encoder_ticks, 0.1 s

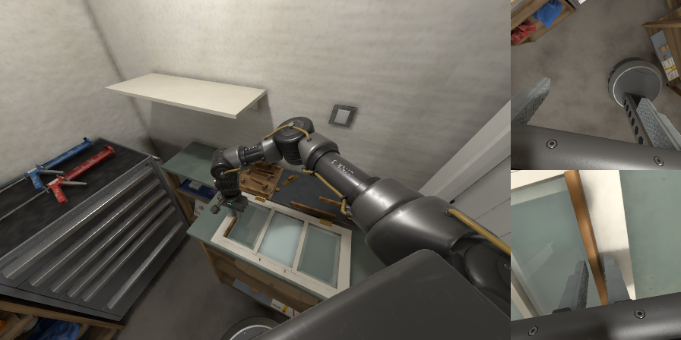R joints 86 6 -115 77 -68 4 28, 533 -97 40, -5 -5 -100, 71 70 -7, 21. L joints -9 125 11 117 -73 31 128, 373 510 358, 0 0 -100, 0 -100 0, 110. Torso joints 857. Base. Head -21 43. Camera 128 -29 678, 68 -26 -68, -36 -93 0
3029,2116,742,2927,1273,2090,2362,21,1941,3472,2176,3374,1221,2395,3503,110,857,0,0,2048,1810,2537

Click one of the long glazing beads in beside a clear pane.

3030,2116,742,2927,1272,2090,2363,26,1941,3472,2176,3374,1221,2395,3503,110,857,0,0,2048,1810,2537
